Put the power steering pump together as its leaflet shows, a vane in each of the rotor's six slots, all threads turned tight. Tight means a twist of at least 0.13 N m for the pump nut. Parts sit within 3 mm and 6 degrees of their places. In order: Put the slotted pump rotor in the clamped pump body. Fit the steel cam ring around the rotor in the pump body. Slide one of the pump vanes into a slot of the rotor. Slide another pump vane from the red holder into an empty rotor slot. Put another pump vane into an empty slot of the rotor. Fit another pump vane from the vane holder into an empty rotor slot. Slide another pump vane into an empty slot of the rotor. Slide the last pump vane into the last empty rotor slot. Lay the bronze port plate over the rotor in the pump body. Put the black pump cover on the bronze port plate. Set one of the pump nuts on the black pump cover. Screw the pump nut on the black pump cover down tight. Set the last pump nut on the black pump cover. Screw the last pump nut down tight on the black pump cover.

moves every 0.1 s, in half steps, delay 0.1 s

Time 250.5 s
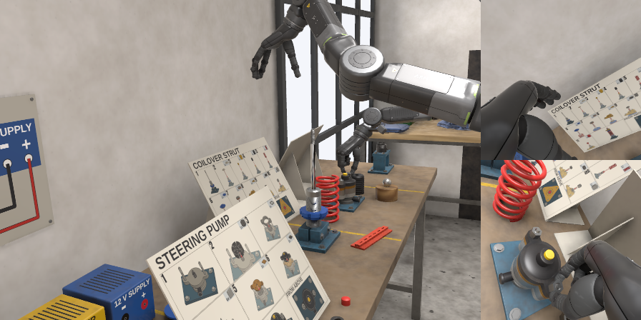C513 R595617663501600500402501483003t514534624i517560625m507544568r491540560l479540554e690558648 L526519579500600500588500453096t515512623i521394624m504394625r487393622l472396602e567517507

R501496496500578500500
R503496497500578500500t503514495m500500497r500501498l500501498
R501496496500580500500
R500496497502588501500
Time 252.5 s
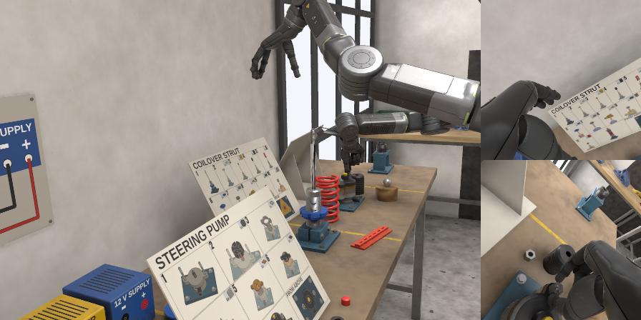C513 R595617663500600500532500595010t514529624i516563625m507545563r490543556l478541551e664567641 L525519579500600500588500453096t515512623i521394624m504394625r487393622l472396602e567517507

R503496497500368500500i499502500m500499507r500498506
R503498497499368502500t500499500
R501498496499374502500m500499503r500499504l500500502
R500496497499384502500i500501500m500500502r500499503e572458510
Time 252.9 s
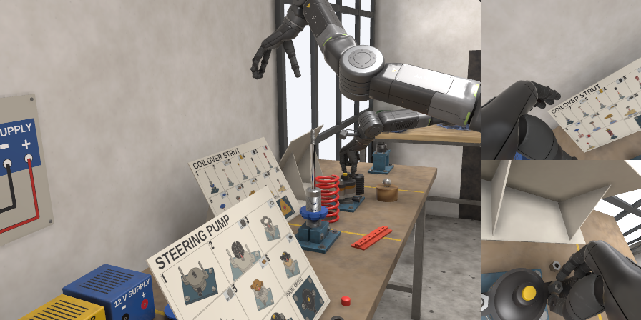C513 R595617663501600500449501586011t514528624i516565625m507544570r490541561l478540554e684561647 L526519579500600500588500453096t515512623i521394624m504394625r487393622l472396602e567517507

R500494497499398502500m499500502r500499503l501498503
R501494498499410502500m499500502r500500502l501498503
R500496497499418502500m500500502r500500502l501499503
R500496500499420502500i499500500m500500502r500500502
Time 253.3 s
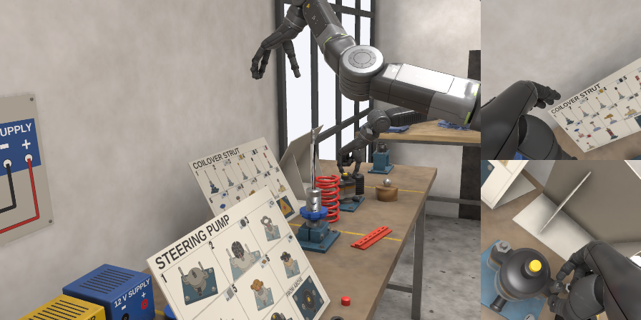C513 R595617662502600500407501536012t514528624i516566625m506543572r490540564l479539557e694555648 L526519579500600500588500453096t515512623i521394624m504394625r487393622l472396602e567517507

R500496500497422503500m500500502l500500502
R498496499499422504500
R500496497500418503500l500500501
R500496497500410500500
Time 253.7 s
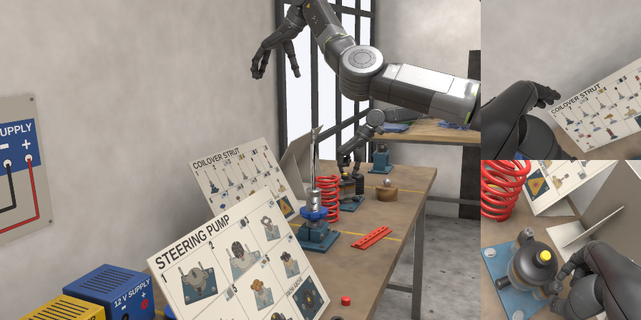C513 R595617663500600500401500485012t514528624i515566625m506543574r490540566l478539559e693556648 L526519579500600500588500453096t515512623i521394624m504394625r487393622l472396602e567517507

R500496497500400500500e416536488
R498496496500398500500
R501498496500404500500
R501496496500428500500
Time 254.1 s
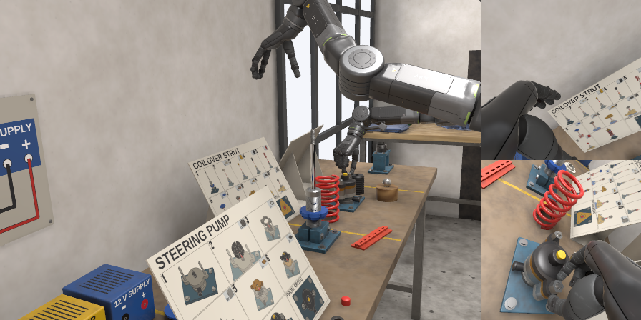C513 R595617663500600500430500429012t514528624i515566625m506543574r490540566l479539559e679561647 L526519579500600500588500453096t515512623i521394624m504394625r487393622l472396602e567517507

R503496497500460500500
hold
hold
hold
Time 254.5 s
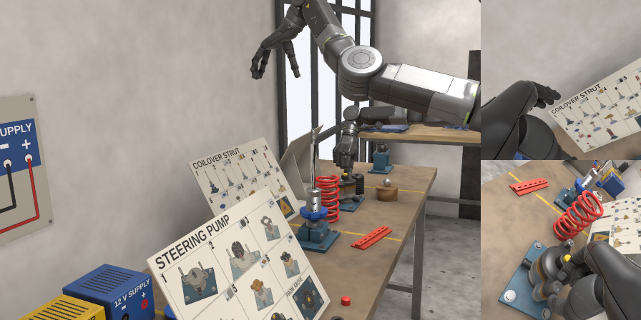C513 R595616663499600500450499414012t514528624i515566625m506543574r490540566l479539559e668561644 L526519579500600500588500453096t515512623i521394624m504394625r487393622l472396602e567517507

hold
hold
R498498496501492498500t500504500i500496500
R498500496500486500500
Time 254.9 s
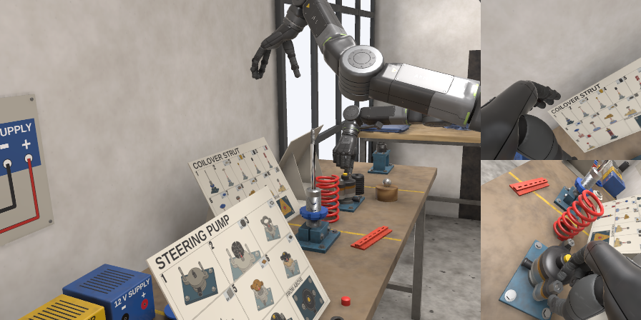C513 R595617663500600500450500414012t514528624i515566625m506543574r490540566l479539559e668561644 L526519579500600500588500453096t515512623i521394624m504394625r487393622l472396602e567517507

Ri500496500
R501498498500498500500t500503500i500496500
Rt500503500i500496500
R503496497502508501500t500501500
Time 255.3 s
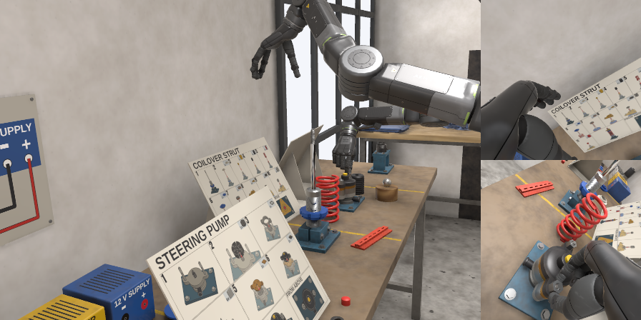C513 R595617663500600500454500411006t515532624i515562625m506543574r490540566l479539559e665561644 L526519579500600500588500453096t515512623i521394624m504394625r487393622l472396602e567517507

R501496496502536501500t501504499i501494498m500500499r500500499
R501498498501568498500t502511497i502489496m500500497r500500497l501501498
R501498498500592500500t502516495i503485494e604498518
R503496500500604500500m500500497r500500497l501501497
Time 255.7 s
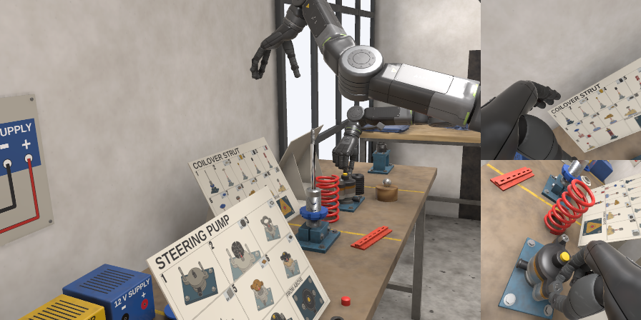C513 R595617663501600501431501428004t515533624i516560625m506543572r490540564l479539558e673562645 L526519579500600500588500453096t515512623i521394624m504394625r487393622l472396602e567517507

R503496497500604503500t502516495i502485495m500500497r500500497
R501496496500596503500i502484494m500500497r500500497l500500498
R501496496500586503500m500500497r500500497l500500498
R501496496500582500500t503515495m500500497r500500497l500500498
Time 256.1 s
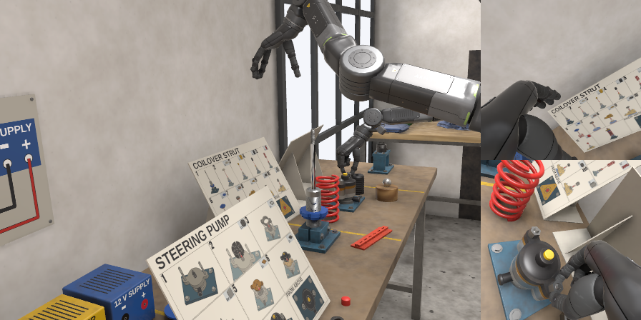C513 R595617663501600500400501492003t514534624i516560625m506544568r490540561l479540555e693558648 L526519579500600500588500453096t515512623i521394624m504394625r487393622l472396602e567517507

R501496496500582500500
R500496497500582500500t504515495m500500497r500501497l500501498
R500496497502582501500
R498496496502592501500
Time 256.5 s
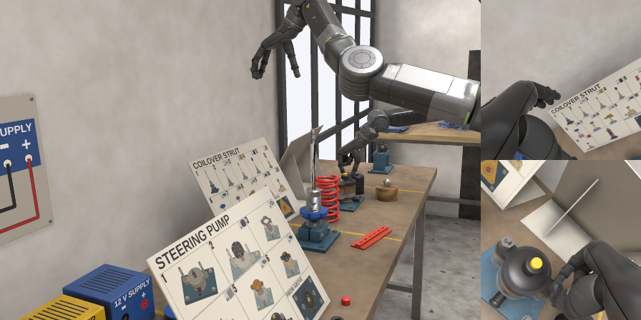C513 R595617663501600499408501538003t514534624i516560625m506544566r490540558l479540553e695557648 L526519579500600500588500453096t515512623i521394624m504394625r487393622l472396602e567517507

R498496496502604501500m500501498r499501499l500501498
R498496496501618498500
R498496496501626498500
R497496497501632498500r500502499
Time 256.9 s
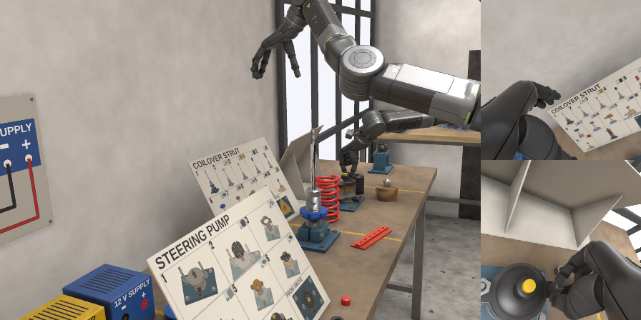C513 R595617663500600499454501589004t514533624i516560625m506545563r490541557l478542551e688562647 L526519579500600500588500453096t515512623i521394624m504394625r487393622l472396602e567517507

R497496497503634500500e380536466
R498496496501628498500
R500496497503612497500i502486495
R500496497501580498500t503507498i501493498
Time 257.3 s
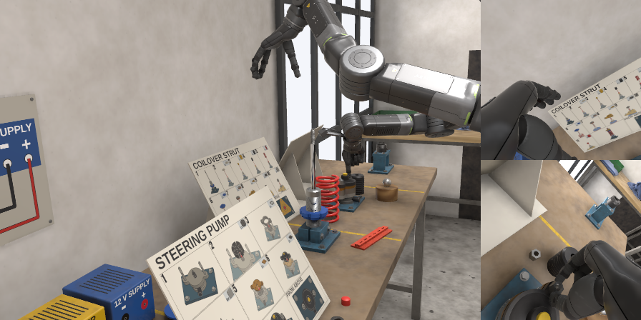C513 R595617663499600499537501593004t513533624i516560625m506545563r490543556l478542551e668570641 L526519579500600500588500453096t515512623i521394624m504394625r487393622l472396602e567517507

R500496497501542498500t501500500i501500500e459498484
Rt500499500i500501500
Rt501498500i500501500
R500496497500480500500t501498500i500502500
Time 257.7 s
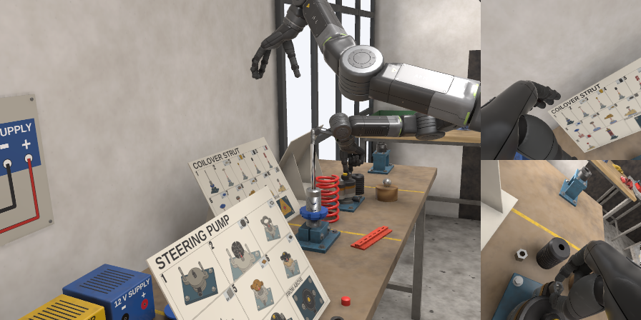C513 R595617663500600500560500580006t513532624i516562625m506545563r490543556l478542551e658570637 L526519579500600500588500453096t515512623i521394624m504394625r487393622l472396602e567517507

R500496497500448500500t501497500i500503500
R501498498500414500500t500496500
R501498498500386500500e596476538
R503498497500372500500t499496501i500500499
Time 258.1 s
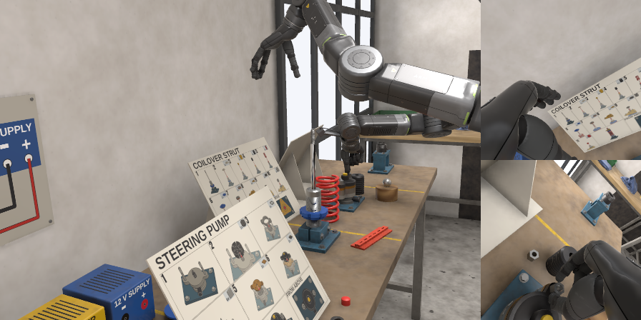C513 R594617663500600500525500597010t514530624i516564625m506545563r490543556l478542551e665570641 L525519579500600500588500453096t515512623i521394624m504394625r487393622l472396602e567517507

R504498495500366500500i500499500
R504498495500370500500t499498500
R501498496500376500500t501500500i499501501m500499504r500499502l500499501e585456516
R500496497500384503500i499502500m500499506r500498506l500498505
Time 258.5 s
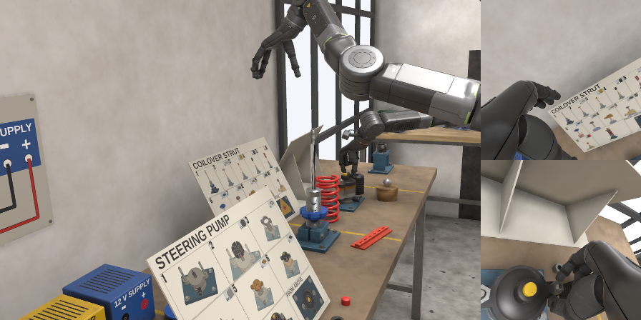C513 R595617663502600500442501582012t513527624i516564625m506545563r490543556l478542551e686563647 L526519579500600500588500453096t515512623i521394624m504394625r487393622l472396602e567517507

R500494500500400503500m500499504r500498504l500498504
R501494498499412502500m500500507r500497504l501499506
R500494500499418502500r500498504
R500496500497420503500l501500504
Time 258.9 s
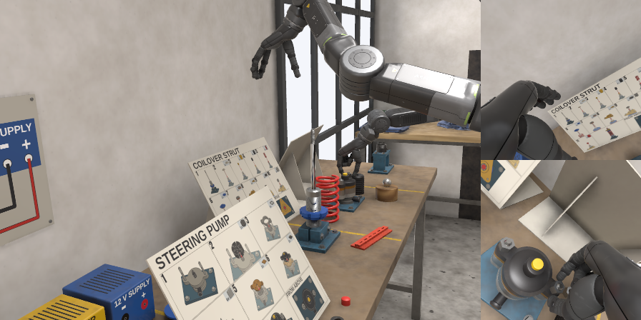C513 R595617662502600501404501529013t514527624i515566625m507543571r490540561l478539556e695557648 L526519579500600500588500453096t515512623i521394624m504394625r487393622l472396602e567517507

R498496499497422503500m500500502
R500496497499420502500r500501502
R501496498502414501500
R500496497502402501500e427516494
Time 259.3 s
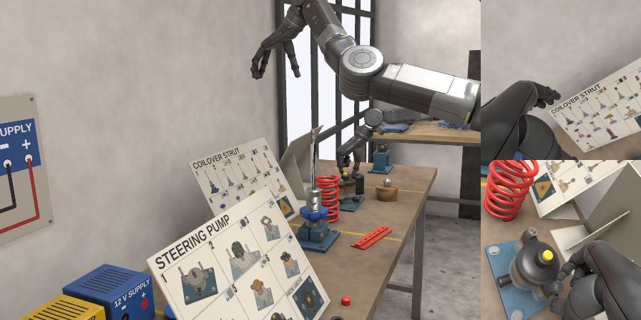C513 R595617663501600500403501477013t514527624i515566625m507543574r490540565l479539559e692558648 L526519579500600500588500453096t515512623i521394624m504394625r487393622l472396602e567517507

R500496497500396500500
R498496496500400500500
R501498496500416500500
R501498496500448500500i500501501
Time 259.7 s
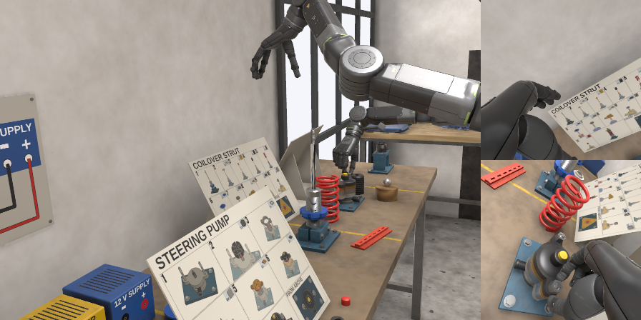C513 R595617663500600500436500423012t514527624i515565625m507543574r490540566l479539559e676561646 L526519579500600500588500453096t515512623i521394624m504394625r487393622l472396602e567517507

Ri500502501
Ri500503501
Ri500504501
Ri499502501
